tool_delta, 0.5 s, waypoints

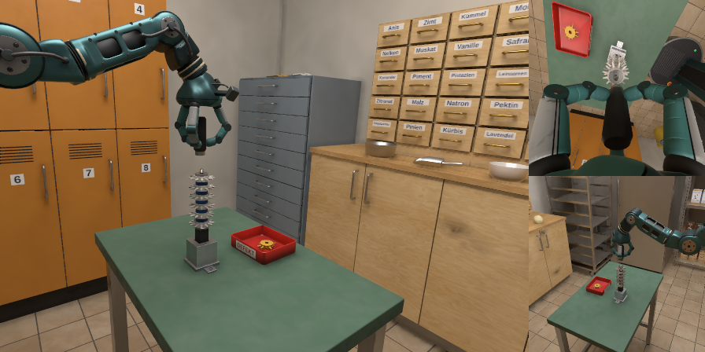R -140 108 711, 0 100 0, -89 0 -45, 22, tips 0 -20 135, 17 10 136, -16 9 136. Base. Camera 391, 1 23 97, 100 -4 0

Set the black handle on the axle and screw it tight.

R503499528500500500485t500509494i486491489m514492490 B500500500
